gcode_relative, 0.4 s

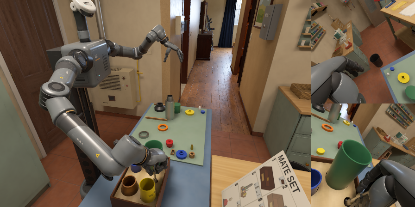R 513 -543 124, 0 5 -100, 71 70 4, 10, tips 17 28 124, 24 55 125, 6 54 125, -13 40 67. L 566 215 377, 0 0 -100, -100 0 0, 96, tips 17 13 122, 29 -106 123, 6 -107 125, -18 -107 121. Base. Camera 589 -1010 663, -12 88 -46, 99 11 -4

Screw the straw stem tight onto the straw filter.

T1 G91 G1 X1.5 Y-0.9 Z-0.9 A-1.1 B1.7 C-26.4 S0.0
T1 M100 (thumb) 0.8 12.7 -4.0
T1 M100 (index) -1.1 -7.2 -2.8
T1 M100 (middle) 0.0 -3.3 -2.9
T1 M100 (ring) 0.0 0.1 -3.6
